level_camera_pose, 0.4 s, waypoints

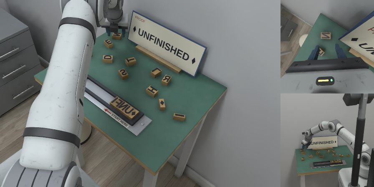R -73 684 946, 2 93 37, 100 0 -5, 54. Camera 745, 4 75 66, 100 -5 0
R482671486502593537600500495054

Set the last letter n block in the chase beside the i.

R481673498507591542599500483054
